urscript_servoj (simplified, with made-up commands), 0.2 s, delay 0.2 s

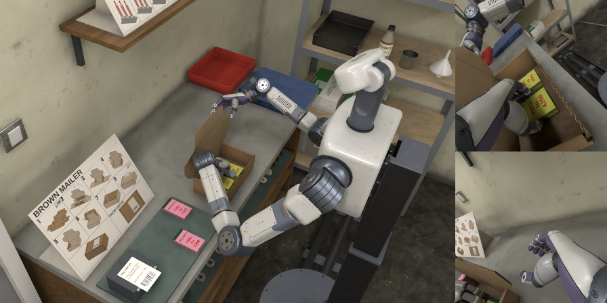R joints 23 21 5 81 74 -69 11, 622 -224 140, 0 87 -50, 100 0 0, 48, tips 15 15 124, 21 78 126, 4 79 125, -13 79 121, -28 81 109. L joints 34 18 -44 90 63 -76 -47, 489 8 29, 1 0 -100, -1 100 0, 51, tips 16 -16 124, 21 -81 125, 4 -81 125, -13 -82 121, -27 -77 109. Torso joints 793. Base. Camera -51 1076 1346, 31 -65 -69, -88 -48 5
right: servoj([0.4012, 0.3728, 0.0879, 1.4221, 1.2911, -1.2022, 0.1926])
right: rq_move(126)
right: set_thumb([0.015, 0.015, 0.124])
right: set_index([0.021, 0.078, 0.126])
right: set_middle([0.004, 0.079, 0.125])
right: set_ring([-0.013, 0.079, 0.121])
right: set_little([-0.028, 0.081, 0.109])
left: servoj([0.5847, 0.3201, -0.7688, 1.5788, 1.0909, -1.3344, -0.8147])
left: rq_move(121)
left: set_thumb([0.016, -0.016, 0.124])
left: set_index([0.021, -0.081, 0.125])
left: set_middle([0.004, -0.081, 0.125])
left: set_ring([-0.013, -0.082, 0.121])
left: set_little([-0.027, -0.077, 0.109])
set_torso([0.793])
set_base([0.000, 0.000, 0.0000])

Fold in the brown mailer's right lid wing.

right: servoj([0.2475, 0.3274, 0.0901, 1.6662, 1.2236, -1.1894, 0.3023])
right: rq_move(113)
right: set_thumb([0.015, 0.012, 0.124])
right: set_index([0.021, 0.081, 0.126])
right: set_middle([0.004, 0.081, 0.125])
right: set_ring([-0.013, 0.081, 0.121])
right: set_little([-0.028, 0.083, 0.109])
left: servoj([0.5833, 0.3173, -0.7734, 1.5678, 1.0869, -1.3328, -0.8176])
left: rq_move(160)
left: set_thumb([0.017, -0.037, 0.120])
left: set_index([0.021, -0.070, 0.124])
left: set_middle([0.005, -0.073, 0.124])
left: set_ring([-0.013, -0.080, 0.121])
